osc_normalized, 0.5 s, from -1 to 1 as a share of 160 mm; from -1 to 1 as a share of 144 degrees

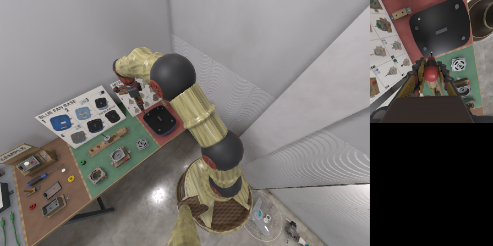R 622 287 1050, 0 0 -100, -100 -8 0, 28. Camera 42 174 1704, 47 -16 -87, -32 -95 0

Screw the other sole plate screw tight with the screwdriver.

[0.002, 0.012, -0.002, -0.001, 0.001, 0.444, 1.00]
